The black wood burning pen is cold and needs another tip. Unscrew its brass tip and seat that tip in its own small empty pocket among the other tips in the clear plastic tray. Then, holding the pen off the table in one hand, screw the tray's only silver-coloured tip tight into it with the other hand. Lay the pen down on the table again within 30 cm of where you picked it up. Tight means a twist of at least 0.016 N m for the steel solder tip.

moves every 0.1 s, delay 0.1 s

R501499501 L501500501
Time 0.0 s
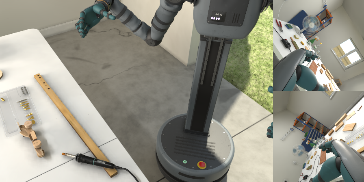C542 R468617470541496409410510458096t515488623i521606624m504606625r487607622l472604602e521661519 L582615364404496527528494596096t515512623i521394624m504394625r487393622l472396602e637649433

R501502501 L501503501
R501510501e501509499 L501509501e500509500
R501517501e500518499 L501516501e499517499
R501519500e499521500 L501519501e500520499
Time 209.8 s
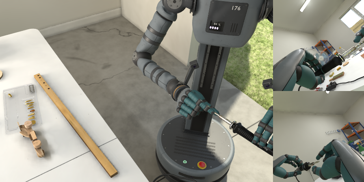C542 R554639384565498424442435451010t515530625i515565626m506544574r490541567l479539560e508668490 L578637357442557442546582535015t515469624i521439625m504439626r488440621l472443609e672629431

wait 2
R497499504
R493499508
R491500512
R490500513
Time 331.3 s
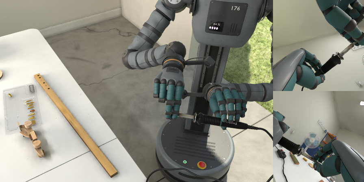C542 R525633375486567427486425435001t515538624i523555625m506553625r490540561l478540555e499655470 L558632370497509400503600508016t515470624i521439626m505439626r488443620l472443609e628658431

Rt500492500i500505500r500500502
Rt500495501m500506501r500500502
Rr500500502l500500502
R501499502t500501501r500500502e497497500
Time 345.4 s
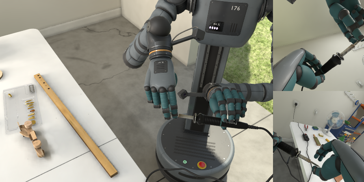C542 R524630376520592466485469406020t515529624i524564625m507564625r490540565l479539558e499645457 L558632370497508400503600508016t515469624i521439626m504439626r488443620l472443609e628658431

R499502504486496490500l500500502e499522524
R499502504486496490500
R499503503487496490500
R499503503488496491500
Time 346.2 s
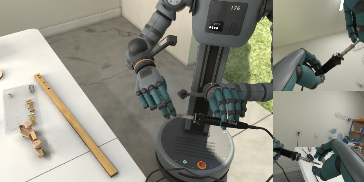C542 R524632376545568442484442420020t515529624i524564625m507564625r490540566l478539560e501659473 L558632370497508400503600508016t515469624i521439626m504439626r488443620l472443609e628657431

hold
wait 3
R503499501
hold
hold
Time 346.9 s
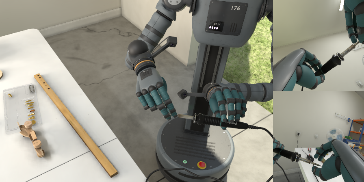C542 R524632376545568442483442420020t515529624i524564625m507564625r490540566l478539560e502659473 L558632370497508400503600508016t515469624i521439625m504439626r487442620l472443609e628657431

R501500502500501499500t500501500i500499500m500499500
R501501503500502498500
R501502503499502498500t500506499i499498499m499497499r500500499l501500498
R501501503499502498500t499500500i499500500m499500500r500500501l501500500
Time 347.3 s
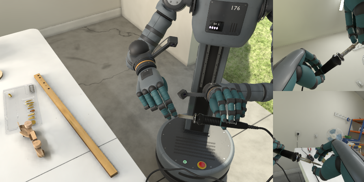C542 R524632377545567441481442421019t515530624i524564625m507563625r490540566l478539560e503660474 L558632370497508400503600508016t515469624i521439625m504439626r487442620l472443609e628657431

Rt500504499i500498499m500498499r500500499l500500499
Rt500500501i501500501m500499501r500500501l500500501
R502500501t500501500i500501500m501500500
Rt500504499i500499500m500498500r500500499l500500499
Rt500501500i500499500m500499500r499500500l501500500
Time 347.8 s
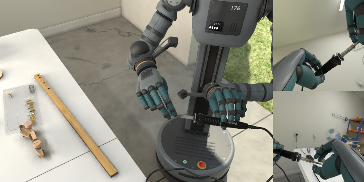C542 R525633377546566440479442421012t515535623i523562625m506561625r490540565l479539559e503661474 L558632370497508400503600508016t515469624i521439625m504439626r487442620l472443609e628657431

R501499501t500499500m500500501l500499500
Rt500497501r500500501l500500501
Rm500501500
hold
R501499500
R502499499 Lt502481494m500506498r501501500
hold
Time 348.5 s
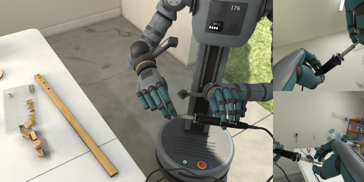C542 R525633377546566440479442421015t515532624i524562625m506562625r490540566l479539560e503661474 L558632370497508400503600508016t515469624i521439625m504439626r487442620l472443609e628657431

hold
Rt500503500i500498500m500497500
Rt500505500i500496500m500495500
Rt500505500i500496500m500495500
Rt500505500i500495500m500495500
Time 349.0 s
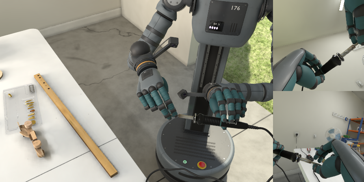C542 R525633377546566440479442421007t515536624i524559625m506558625r490540566l479539560e503661474 L558632370497508400503600508016t515470624i521439625m504439626r488442620l472443609e628657431

Rt500505500i500495500m500495500
Rt500505500i500495500m500495500
Rt500500499i500495500m500499500
Rt500504499i500499500m500498499
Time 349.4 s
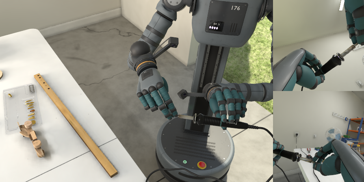C542 R525633377546566440479442421001t515538625i524553626m507554626r490540566l479539560e503661474 L558632370497508400503600508016t515470624i521439625m504439626r488443620l472443609e628657431

Rt501509497i499498499m499496498r500501498l500500498
Rr500500497l501500497
Rt501507498
Rm500496498r500500497l501500497
R501499501502500499500t501511496i499496498m500494497r500500497
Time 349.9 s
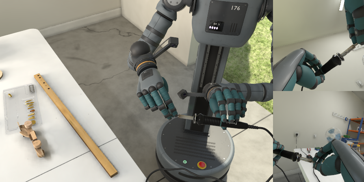C542 R525633377546566440479442421000t515540624i524554625m506554626r490540564l479539557e503661474 L558632370497508400503600508016t515470624i521439625m504439626r488443620l472443609e628657431

R501499500506500499500t501515494i499494497m500492495r500500497l500500498
R501499499510500498500m500492496r500500497l500500498
R501498499513500497500t501514495l500501498
R501498499512499497500r500501497l500501498
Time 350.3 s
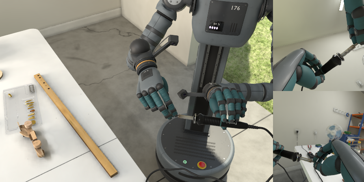C542 R525633376547569446478450416000t515541624i524553625m507554625r490540560l479539555e502658471 L558632370497509400503600508016t515470624i521439625m504439626r488443620l472443609e628657431

R500499500510499498500m499491496l500501498
R501499500506500499500
Rr499501499l500501498
R501499501
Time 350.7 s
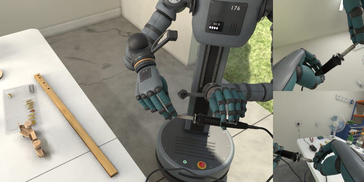C542 R525633376550575457477464410000t515540624i524552624m507554626r491541557l479541552e500654466 L558632370497509400503600508016t515470624i521439625m504439626r488443620l472443609e628657431

hold
Rr500501499
hold
R501500501501500500500t503519492i498494498m498489494r500501499
R501499500504500499500t503521491i498493497m498488493
R501499499508500498500
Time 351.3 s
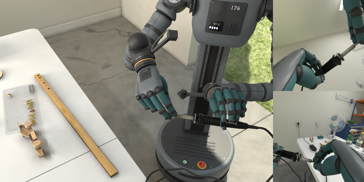C542 R525633376550575457477464410000t515540624i524552624m507553626r490542556l478541551e500653466 L558632370497509400503600508016t515470624i521439625m504439626r488443620l472443609e628657431

R501499499513500498500i498492497r500501500
R501498499515500497500
R501498498516500497500
R501499499515500497500
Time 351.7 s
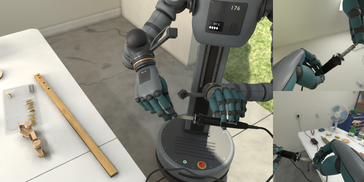C542 R525633376554579471476481405000t515541624i524552625m507553625r490543556l478541551e499647460 L558632370497509400503600508016t515470624i521439625m504439626r488443620l472443609e628657431

R501499499512500498500
R501499500508500499500
R501499501504500500500
hold
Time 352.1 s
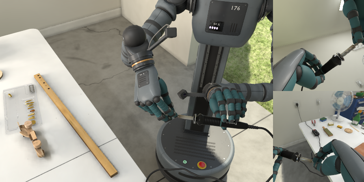C542 R525632376557581486476500403000t515541624i523551624m507553625r490543556l478541551e499641454 L558632370497509400503600508016t515470624i521439625m504439626r488443620l472443609e628657431

hold
R501500500503500499500t503521491i498495498m498488493
R501500499507500498500t503523490i498494497m498487492
R501499499511500498500t504525489i498492497m498486492
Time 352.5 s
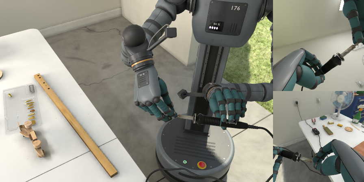C542 R525632376557581489476504403000t515541624i523551624m506553625r490543556l478541551e500640453 L558632370497509400503600508016t515470624i521439625m504439626r488443620l472443609e628657431

R500499499514500498500t505528487i498491496m500484491
R500500498515500498500t505531484i497489495m499483489
R500500498515500497500t505532483i497489495m498481488
R501499499512500498500
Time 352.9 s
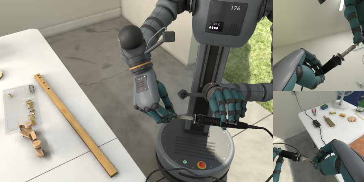C542 R524633375561579507477526406000t514542624i522551624m506554626r490543556l478541551e502630446 L558632370497509400503600509016t515470624i521439625m504439626r488443620l472443609e628657431

R501499501509500499500
R501500501t505528486i498491496m499482489l500501500
Rt503520491i499493497m500485491r500500499
hold
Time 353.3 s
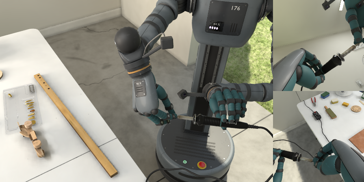C542 R524632375563576516478537410000t516545623i523552625m505554626r490543556l478542551e503626444 L558632370497509400503600508016t515470624i521439625m504439626r488443620l472443609e628657431

hold
Rt501509496i498496498m501491495 Lt503481494m501506497
Rt501500500i499500500m501500500r500500501
Rt500499500i499501500m501501500
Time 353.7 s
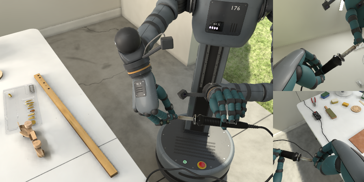C542 R524632375563576515477537410000t516543623i524552625m505554626r490543555l478542551e503626444 L558632370497509400503600508016t515470624i521439625m505439626r488443620l472443609e628657431

Rt500499500i500502500m500501500
Rt500499500i500502500m500501499
Rt500499499i500503500m500502499
Rt500491500i501510500m500509498r500499502l500499501
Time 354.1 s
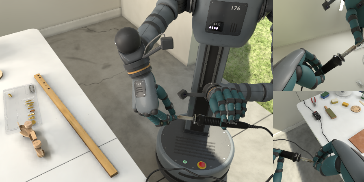C542 R524632375563576515477537410000t516540624i523554625m505557627r490543556l478542551e503626444 L558632370497508400503600508016t515470624i521439625m505439625r488443620l472443609e628657431

Rt500482500i500515501m500514499r500498506l501497503
Rt500479501i500518501m501516500r500499505l501498506
Ri500513501m501511500r500499502l501499504
Ri500507500r500500502l500500502
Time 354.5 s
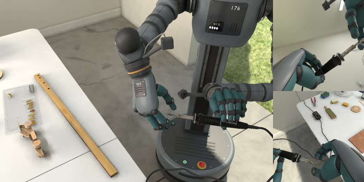C542 R524632375563576515477537410034t516522624i523571626m506572626r490541561l479540555e503626444 L558632370497508400503600508016t515470624i521439625m505439625r488443620l472443609e628657431

Rl500500502
hold
Rr500500502
Rl500500502
Rr500500502
hold
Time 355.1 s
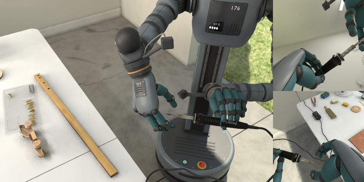C542 R524632375563576515477537410043t515518624i524575625m506576625r490541565l478540559e503626444 L558632370497508400503600508016t515470624i521439625m505439625r488443620l472443609e628657431

Rr500499501l501499501
R499497501r500499501
R496492500
R493486499
R491480499
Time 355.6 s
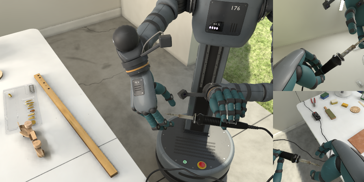C542 R523630375563576515477537410043t515518624i524575625m506576625r490540566l479539560e503625443 L558632370497508400503600508016t515470624i521439625m505439625r488443620l472443609e628657431

R497480499499499504500
R509485498498497509500
R520490497497496513500
R527493497496496516500
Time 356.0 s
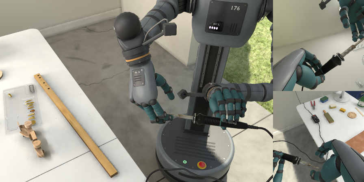C542 R524623373553583516477532408043t515518624i524575625m506576625r490540566l479539560e505617440 L558632370497508400503600508016t515470624i521439625m505439625r488443620l472443609e628657431

R529495497496496517500
R530495497496496517500
R529496497496496517500
R529496498496495517500e515488492
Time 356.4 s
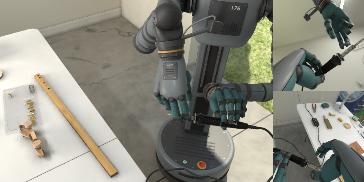C542 R534622371531594513476521405043t515518624i524575625m506576625r490540566l479539560e510615437 L558632370497508400503600508016t515470624i521439625m505439625r488443620l472443609e628657431

R529496498496495517500e512484494
R529496498496496517500e513482494 L501499501
R523497498496497513500e512486496
R511498500
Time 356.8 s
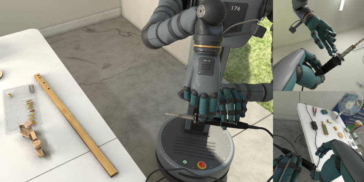C542 R546620369505599509478510403043t515518624i524575625m506576625r490540566l479539560e516608435 L558632370497508400503600508016t515470624i521439625m505439625r488443620l472443609e628658431

hold
hold
hold
hold
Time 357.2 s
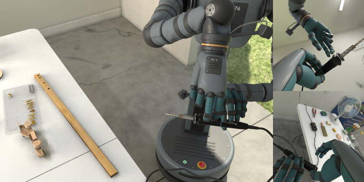C542 R547620369503600507478508403043t515518624i524575625m506576625r490540566l479539560e517607434 L558633370497509400503600508016t515470624i521439625m505439625r488443620l472443609e628658431

hold
hold
R500500501
R499501501
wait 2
